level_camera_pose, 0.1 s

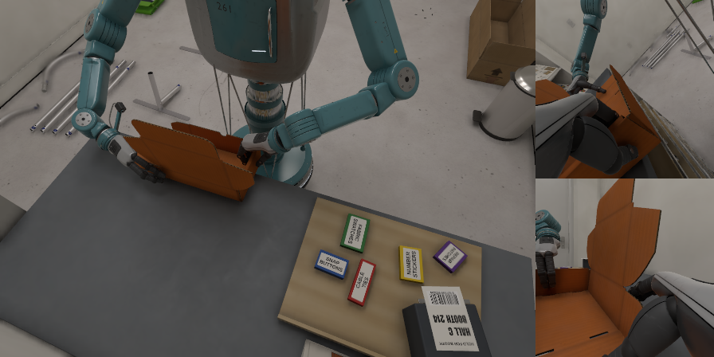R -324 704 488, 76 65 -1, 30 -37 -88, 96, tips 17 -12 123, 21 106 124, 4 106 125. L -54 698 489, -11 99 -4, 94 9 -32, 3, tips 15 -39 123, 21 -57 124, 4 -58 124. Base. Camera 1499, -2 85 53, 100 3 0
R419676372576565499530463412096t500500500i500500500m500500500 L487675372489599496594509468003t500500500i500500500m500500500 B500500500

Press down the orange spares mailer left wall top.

R420678373575566505537463415096t498500500i500499500 L487675372489599496594510468000t504469484i499524488m501513493
